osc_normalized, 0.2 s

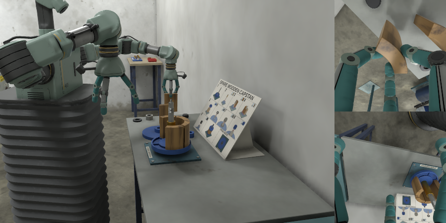R 384 -317 328, 0 0 -100, 0 100 0, 142, tips 0 -82 147, 71 41 147, -71 41 147. L 480 523 145, 0 -1 -100, 13 -99 1, 28, tips 0 27 147, 16 -11 147, -17 -10 147. Base. Camera 678 -1242 599, -12 95 -30, 99 12 0

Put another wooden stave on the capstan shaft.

[0.000, 0.000, 0.000, 0.000, 0.000, 0.000, -1.00, 0.000, 0.000, 0.000, 0.000, 0.000, 0.000, 0.000, 0.000, 0.000, -0.008, -0.098, 0.276, 0.001, -0.002, -0.248, 0.81, 0.000, 0.000, 0.000, 0.000, 0.000, 0.000, 0.000, 0.000, 0.000, 0.000, 0.000, 0.000]
